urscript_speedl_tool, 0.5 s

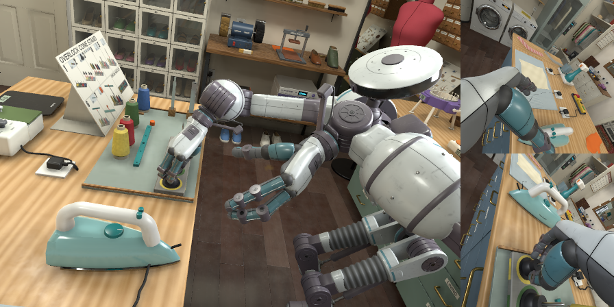R -69 579 811, -28 96 8, -47 -6 -88, 25, tips 21 33 153, 34 80 154, 9 78 155. L 79 360 518, -89 43 13, 3 -22 97, 119, tips 21 14 152, 30 -130 154, 6 -130 154. Base. Camera 1523, 9 51 85, 98 -18 0

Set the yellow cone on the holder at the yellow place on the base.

speedl(in_tool([-0.013, 0.002, -0.037, 0.00, 0.00, 0.00]), a=5) # right
rq_move(165) # right
set_thumb([0.001, -0.010, 0.000]) # right
set_index([-0.001, 0.014, 0.000]) # right
set_middle([0.000, 0.016, 0.000]) # right
speedl(in_tool([0.000, 0.000, 0.000, 0.00, 0.00, 0.00]), a=5) # left
rq_move(0) # left
set_thumb([0.000, 0.000, 0.000]) # left
set_index([0.000, 0.000, 0.000]) # left
set_middle([0.000, 0.000, 0.000]) # left
set_base([0.000, 0.000, 0.000])
